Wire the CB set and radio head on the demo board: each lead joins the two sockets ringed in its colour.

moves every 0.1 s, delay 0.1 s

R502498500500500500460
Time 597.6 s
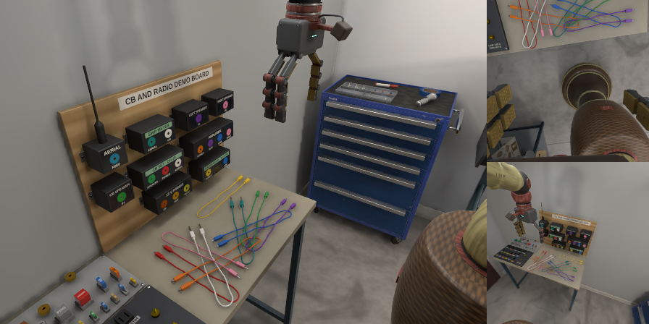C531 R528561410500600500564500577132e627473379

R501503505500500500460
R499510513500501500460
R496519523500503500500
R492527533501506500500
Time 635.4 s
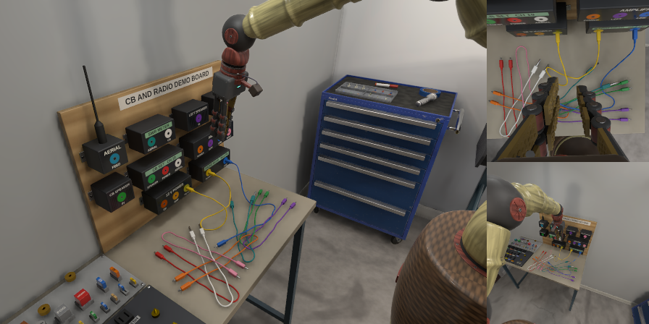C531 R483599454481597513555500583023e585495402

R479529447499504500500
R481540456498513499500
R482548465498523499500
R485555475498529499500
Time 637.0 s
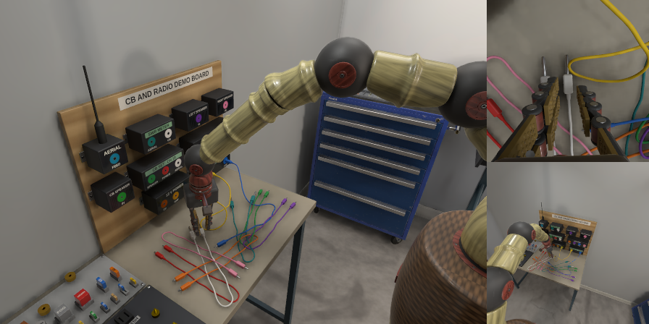C531 R468672442494598518593500536023e551537404

hold
hold
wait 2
R501498501
hold
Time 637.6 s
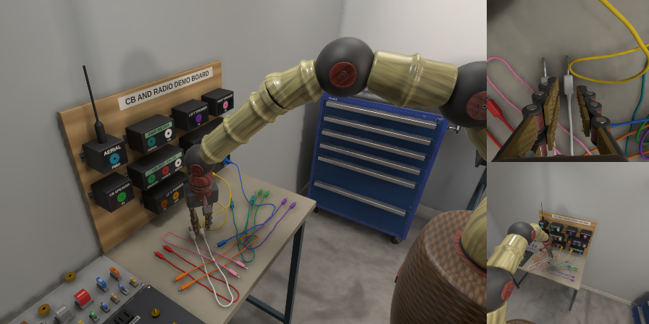C531 R468672442493598518593500536023e551537404

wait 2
R503501500500500501500
R503504500499499501500
R504509499499499502500
R502512500
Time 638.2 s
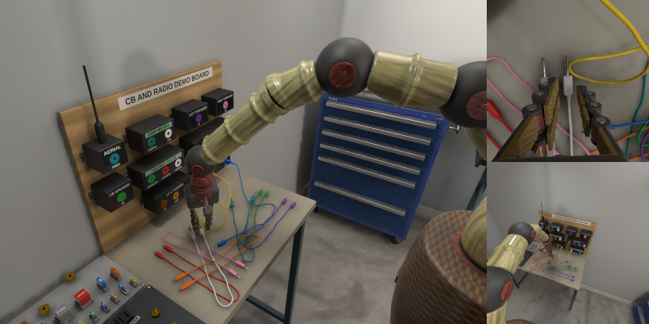C531 R468674442492598517593501537023e551538405

R502512500
R501507500
hold
R502500500
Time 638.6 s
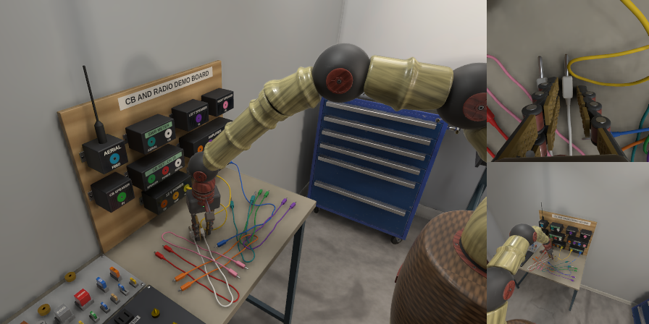C531 R468678442491598517593502537023e550540405

Re493502503
hold
hold
hold
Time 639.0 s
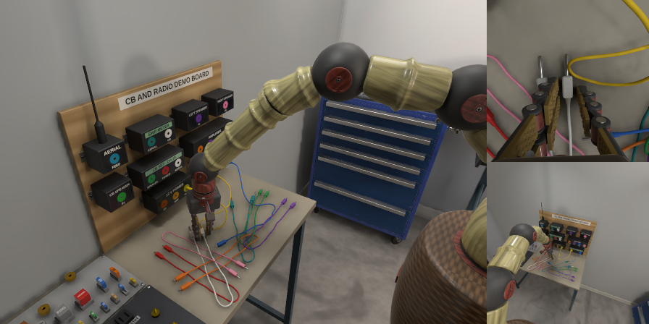C531 R468678442491598517593502537023e550540405

R502500500500500500477
hold
hold
hold
hold
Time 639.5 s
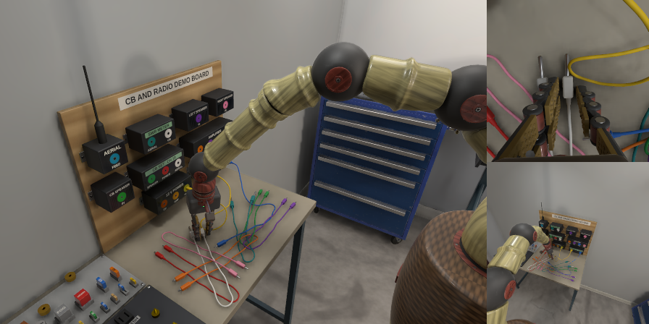C531 R468678442491598517593503537020e550540406

R503499500
hold
hold
hold
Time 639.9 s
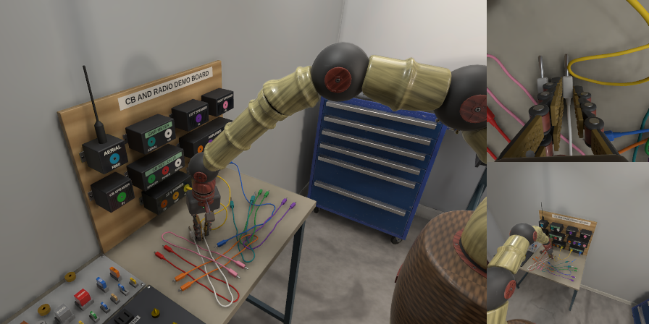C531 R468678442491598517593502537012e550539405

hold
hold
hold
R502491501
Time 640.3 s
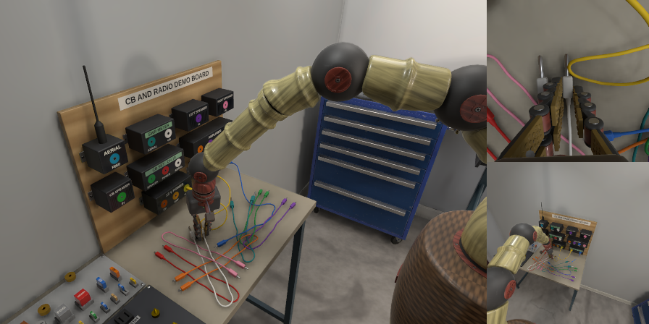C531 R468678442491598517593502537012e550540405

R502482501500498500500
R500468502500493501500
R499459503500487500500
R496449506500480499500
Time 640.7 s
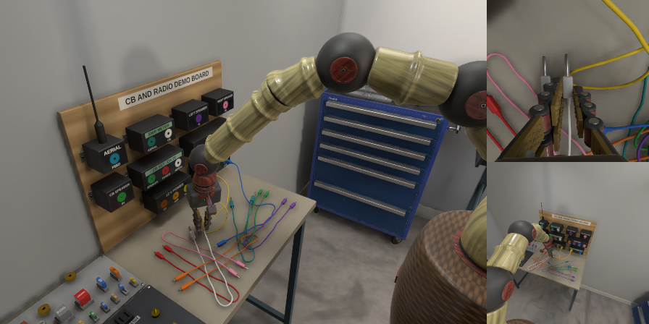C531 R468668442489598516589503545012e553532405

R493444508501474499500
R491440511501471499500
R491439512501471499500
R491439516501478500500
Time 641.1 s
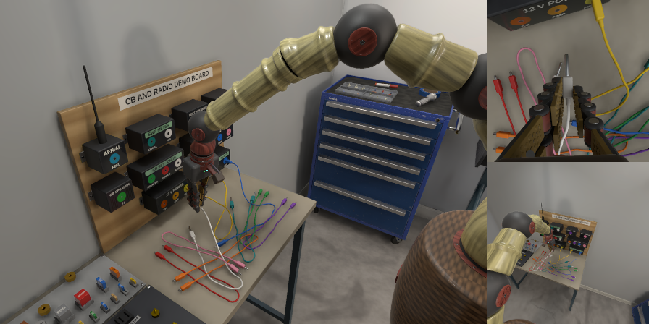C531 R465645446485598513565501576012e560521406

R493442520501487500500
R498455526501494500500
R502472529
R501490527
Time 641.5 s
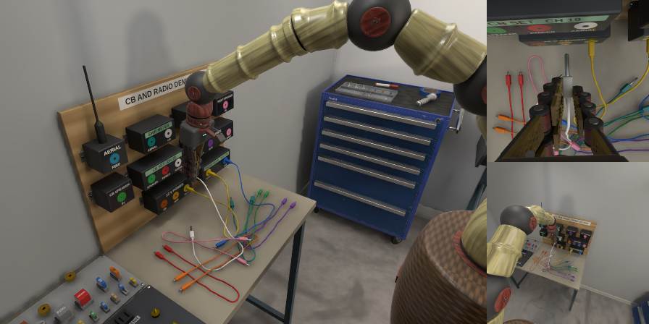C531 R463628454483598512555500583012e563516408

R497498519
R497501510
hold
hold
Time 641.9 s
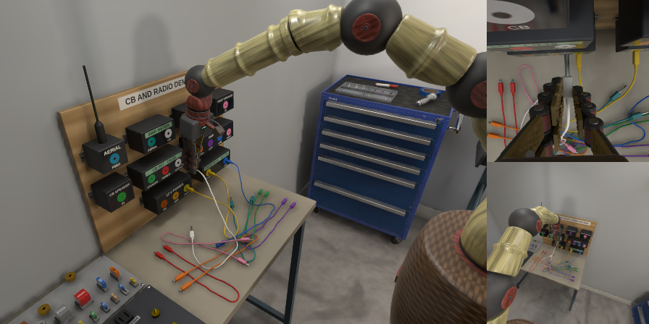C531 R461628461483598512555500583012e562519412

hold
hold
hold
R500500501
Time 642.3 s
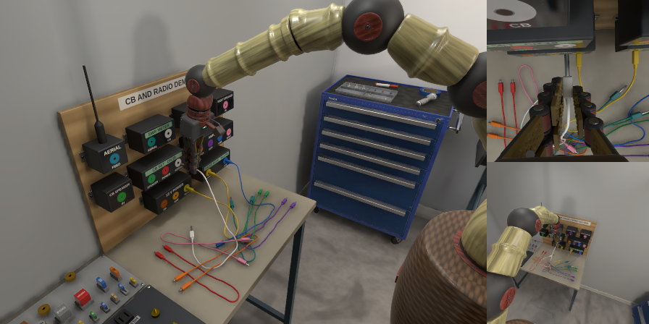C531 R462627461483598512555499583012e562519412

R498500501
R496499503
R495498504500500501500
R494498506
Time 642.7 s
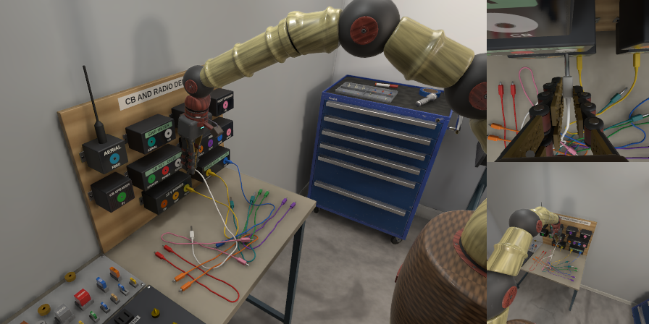C531 R460628462483598512556500583012e561521413

R493497507
R490497509
R488500509
R491500508501500501500
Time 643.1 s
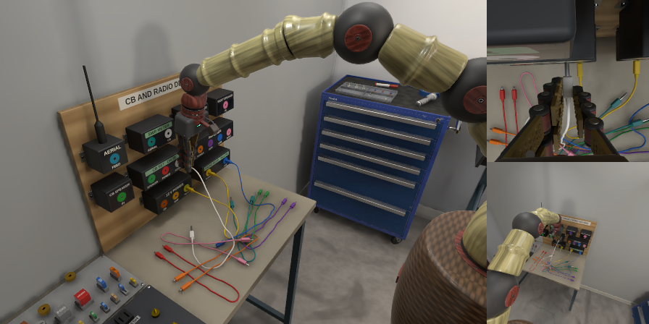C531 R456627465483598512555500583012e559524414

R492499507501500502500
R490498509501500503500
R487498510502500503500
R486497511502500503500
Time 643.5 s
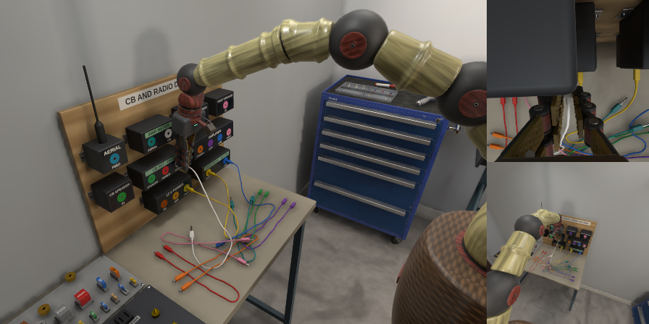C531 R454627466482598512555500583012e557527415

R487497510
R486496511502500504500
R484496512
hold
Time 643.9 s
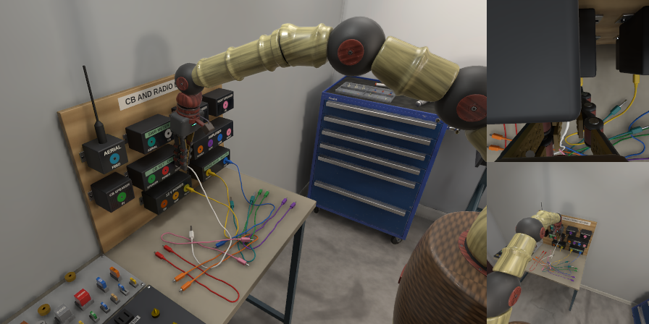C531 R454627466483598512555500584012e555531416

hold
R488497509502501504500
R493498506501501503500
R498498503500501502500
